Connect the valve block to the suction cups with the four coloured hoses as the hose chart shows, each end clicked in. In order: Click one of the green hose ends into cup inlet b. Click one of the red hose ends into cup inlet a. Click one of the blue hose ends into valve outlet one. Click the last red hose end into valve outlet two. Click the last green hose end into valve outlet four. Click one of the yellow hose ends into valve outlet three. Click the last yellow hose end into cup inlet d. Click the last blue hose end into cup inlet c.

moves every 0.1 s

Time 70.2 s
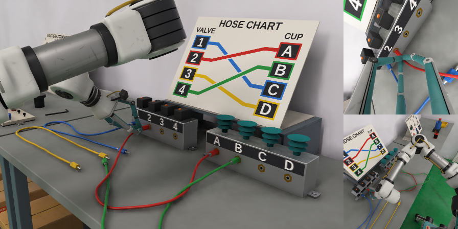C517 R474588518555561558458579456000t500501698i505506700m494503700e491506418

R511498509
R511498509
R511497509
hold
R508497507
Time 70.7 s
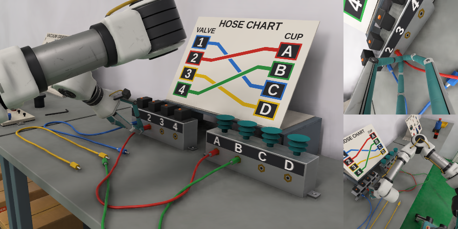C517 R476588519554561558458579456000t500502697i505507700m494505700e491506418

R508498507
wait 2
R506499505
R504499503
R500500499
R497500497
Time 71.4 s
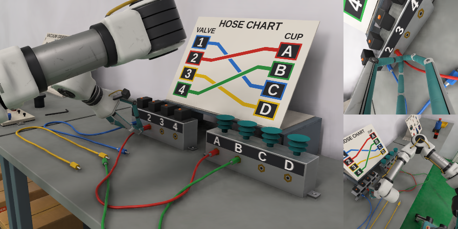C517 R475588519554561558458579456000t500502697i505507700m494505700e491506418

R495500496501501498500
R495500496
R496500497
hold
hold
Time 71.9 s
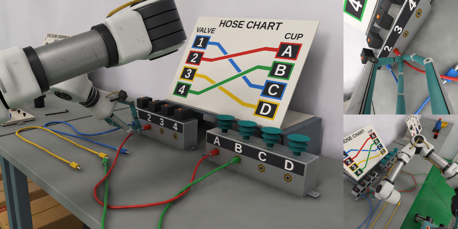C517 R474588518556560558459580457000t500502697i505506700m494504700e491506418

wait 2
Rt500535480i451468464m550471465
Rt500524487i463475475m539478476
Rt500502497i487489491m514492492
Rt500486502i506500499m496503499
Rt500484502i509503499m493506499
Rt500484503i509504500m493508500
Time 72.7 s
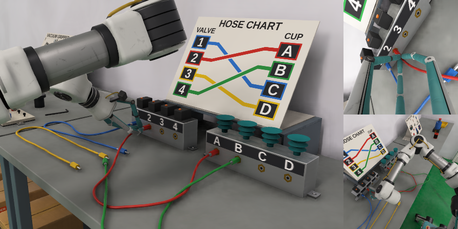C517 R474588517556560558459580457004t500493698i508504699m491502699e490506418

Rt500494501i506503500
Rt500500501i501501500m499501500
Rt500502500i499500500m501499500
hold
hold
R498492497499494501500
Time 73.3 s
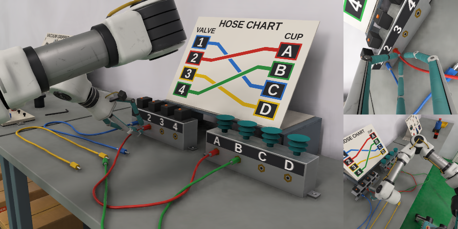C517 R474588517556560558459580457019t500484700i514508699m487508699e490506418

R497485494498488502500e511487470
R496475485496480503500
R494469476495474503500
R491468464494471504500
R488470453494469504500e519489406
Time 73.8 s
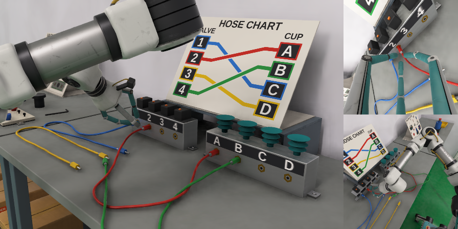C517 R471579510535566567470576442019t500484700i514508699m487508699e496500400

R484475442494468503500e515495398
R482482434494468503500e510506395
R480493428494468502500e505518395
R480503426494469502500
R480515429494471501500
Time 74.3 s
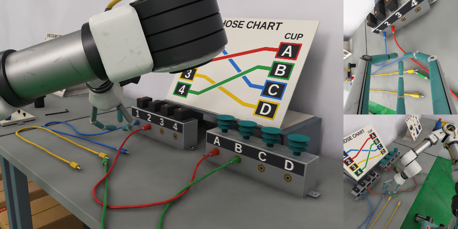C517 R463576483505572569496569428019t500484700i514508699m487508699e500501361

R482524436495473501500
R485531450495478501500
R489532464496483500500
R492523479498489500500
hold
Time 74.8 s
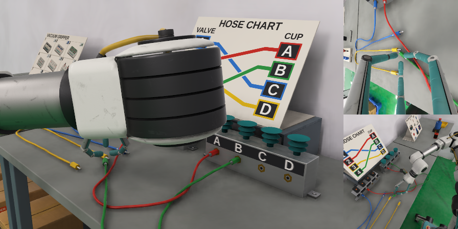C517 R458586467488575565514566426019t500484700i514508699m487508699e498516339

hold
R498501499
hold
hold
R498499506498500500500t500499499i501501500m498500500
R496500512497500499500
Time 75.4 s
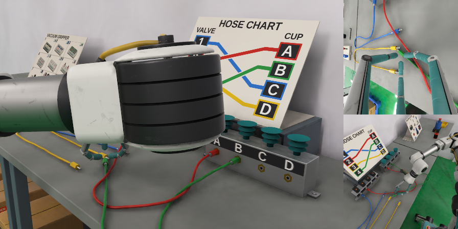C517 R457587466486575564515566426019t500484700i514508699m487508699e498517338

R495503518495500499500t500499500e508483533
R494507520493500498500
R495513516493500498500
R496518511493500498500
R497517506493500498500
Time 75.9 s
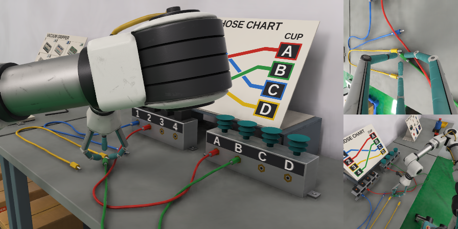C517 R456591472488581558517559421021t500483700i515509699m485508699e501510352

R497512503494501499500
R494507500
R489503498
R484501497
R481499496
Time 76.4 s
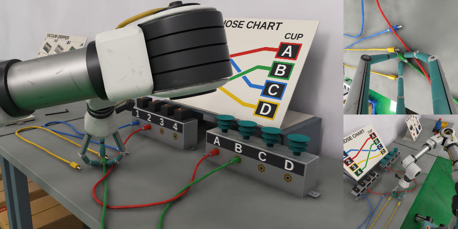C517 R455595472489584554517555418021t500483700i515508699m485508699e502509358

R482499497
R485498497500499499500t500502500i498500500m502500500
R491495497502498500500t500504499i495498499m504498499
R497490495504496501500t500509497i489494496m510494496
R503486489507494502500t500499500i500500501m500500501e496516458
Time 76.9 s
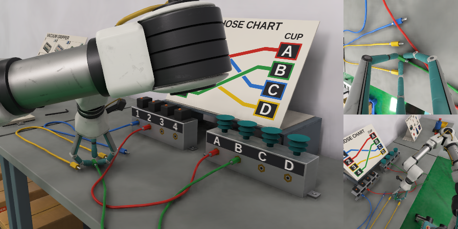C517 R449594471488583554518555419016t500486699i512507699m487507699e502508358

R507485483509492502500t500497501i503502501e492523444
R509488482509492502500
R508492485508493502500
R504495491
hold
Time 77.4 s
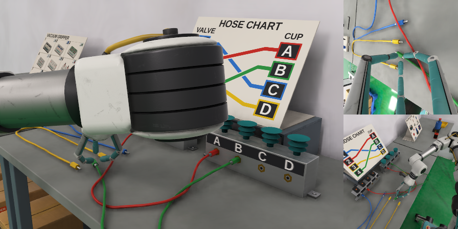C517 R452590465480576561524565427018t500485699i513508699m487508700e499516340

R499498499
hold
hold
hold
R499504500500498500500
R499508499500496500500
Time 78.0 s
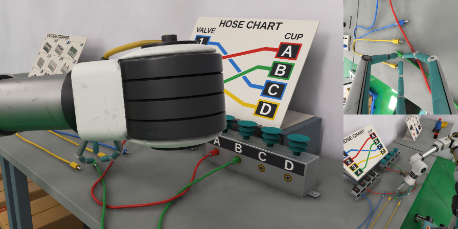C517 R452590465479576562524565428018t500485699i513508699m487508700e499517339

R500513499500494500500
R500515500501493500500
R499513500500492500500
R499510500500493500500
R499505500500495500500
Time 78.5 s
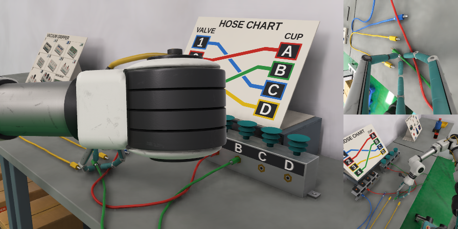C517 R452595464473576559531565431018t500485699i513508699m487507700e499521339

hold
Rm500501500
hold
Ri500501501
Rm499502500
Rt500502500i499500501m503500500
Rt500504500i496498500m504499500
Rt500504500i496498500
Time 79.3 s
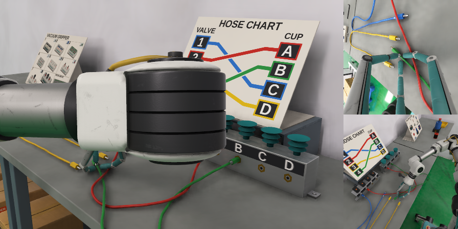C517 R452595464472576559532565432013t500487699i512506699m489506699e499521339

R498500501t500504500i495498500m504498500
Rt500504500i496498500m504498500
Rt500504500i496498500m504498500
Rt500504500i495498500m505498500
Rt500504500i494498499m505498499
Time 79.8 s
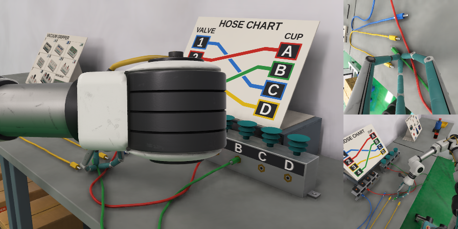C517 R452596464472576559532565431004t500493699i508503700m492504700e499521339

Rt500505500i493498499m506497499
R498500500t500505500i492497499m507497499
Rt500506500m503499499
Rt500503499i495499498m504499498
Rt500519492i476488489m523488489
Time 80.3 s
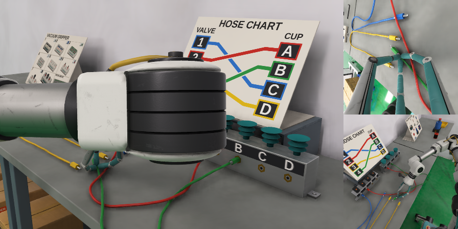C517 R452595464472575559532566432002t500494701i507503702m492504701e499521339

Rt500533483i459478475m541478476
Rt500543476i448471463m552471464
Ri448471463
hold
Rt500538478
hold
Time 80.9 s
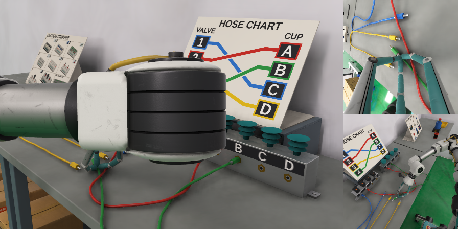C517 R452596464472575559532566432000t500499698i506503701m494503700e499521339

Rt500538479
hold
R499499500
R499493500
R499486500
R498478500
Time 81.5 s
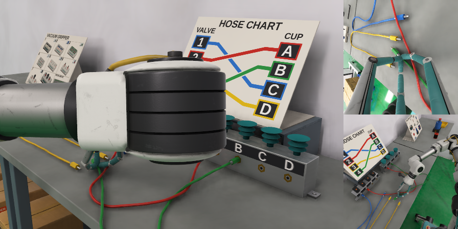C517 R452594464472576559532565431000t500501697i506503701m494503700e499521339

R498472500t500536480
R498472500
R498475500e497494494
R498483501e498496495
R498490501e499497498
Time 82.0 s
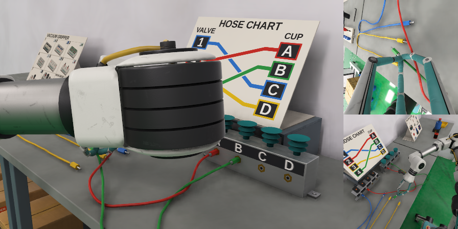C517 R452585464472576559532565431000t500501697i506503701m494503700e498519337

hold
hold
hold
hold
hold
R505496505500504500500
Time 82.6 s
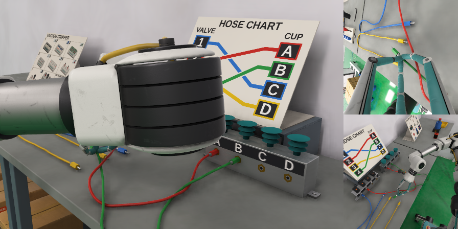C517 R452584464472576559532565431000t500501697i506503701m494503700e498518338

R512493510500508500500
R520491516501514500500
R525492519501519500500
R529495522501524500500
R530497523501527500500
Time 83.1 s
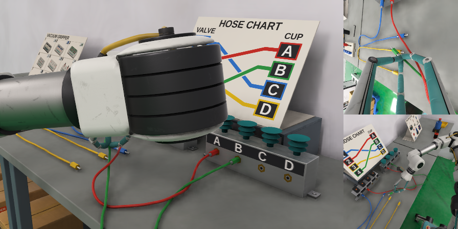C517 R460582470483575564519566427000t500501697i506503701m494503700e499515340

R529500524501530500500
R527502523501532499500e504474530
R525503522501533499500e503472539
R524503522502534499500
R522505522502535499500
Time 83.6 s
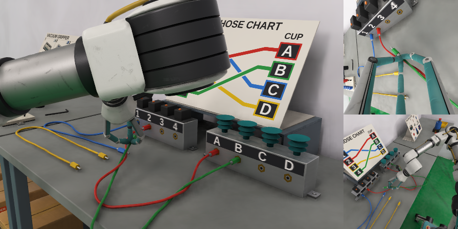C517 R472583478507575566491567426000t500501697i506503701m494504700e500505353

R522505522502535499500
R519505521502535499500e501488562
R517505520502535499500e498490566
R514506518502535499500e495492569
R511506516502535498500
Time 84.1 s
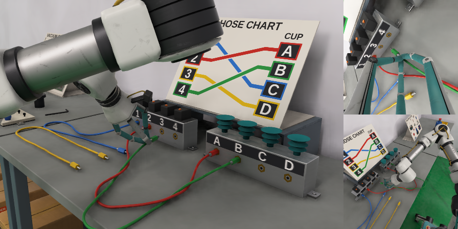C517 R483586486537573557460568439000t500501697i506503701m495504700e500500378

R507505513502531498500
R504503510502526498500
R502502506501517499500
hold
hold
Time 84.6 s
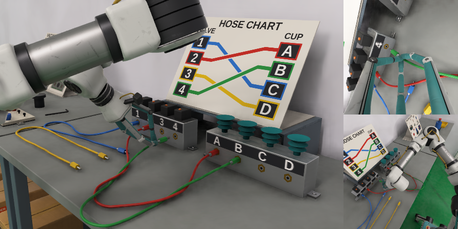C517 R487588489556572541441570459000t500501697i506502701m495504700e497500396

hold
hold
hold
hold
R504499504
R508499508499500501500e501500498
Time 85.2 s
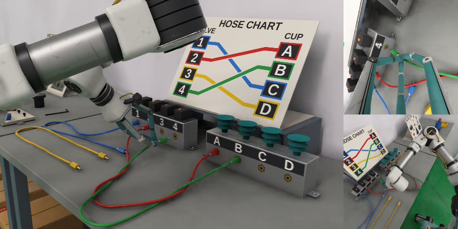C517 R488588490557572541441570459000t500501697i506502701m495504700e497500397

R510499510
R508498509499499501500
hold
hold
hold
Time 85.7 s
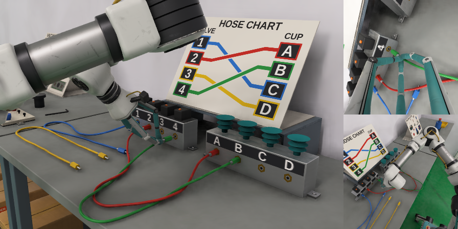C517 R491588492555573540441569458000t500501697i506502701m495504700e497500396

hold
R500499502
R501499504
R503499505
R504499506
R505499506
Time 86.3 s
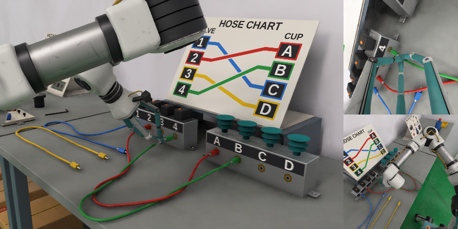C517 R492588494555573540441569458000t500501697i506502701m495504700e497500397

R506498507
R507497508
R508497508500500499500
R509497509
R509498509
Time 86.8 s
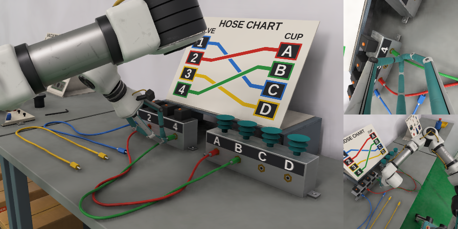C517 R494588496555573540441568457000t500502696i506504701m495505700e497501397

R509497509
R510497509
R510497509
R510497509
R509497509
